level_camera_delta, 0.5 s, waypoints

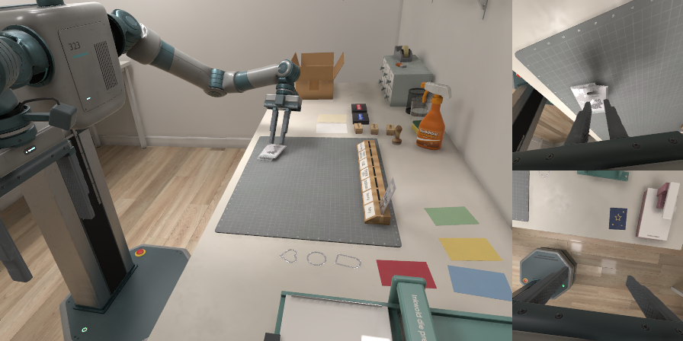R -328 322 403, 0 100 0, -22 0 -98, 128. L 38 517 1136, -23 83 -51, 92 0 -40, 28. Base. Camera 564, -4 49 87, 100 7 0

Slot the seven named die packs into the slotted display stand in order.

R500500500 L499514501500506500500 B500500500
